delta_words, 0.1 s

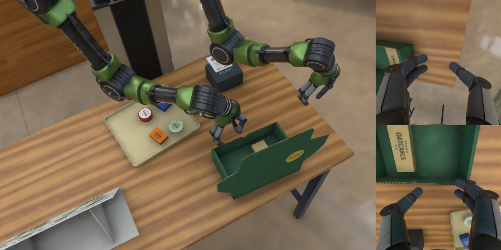R 40 1026 595, 5 99 -13, -87 -2 -49, 62, tips 0 -40 145, 12 39 147, -12 39 147. L 333 999 715, -16 98 -6, 91 17 38, 42, tips 0 31 146, 12 -29 147, -12 -29 147. Base. Camera 1141, -9 84 53, 99 10 0

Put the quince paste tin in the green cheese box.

R left 86 down 9 away 25 tipaway 1 ccw 5 tipleft 2 open 1t500500501i500500500m500500500 L right 0 tipaway 0 close 1i500501500m500500500 B500500500
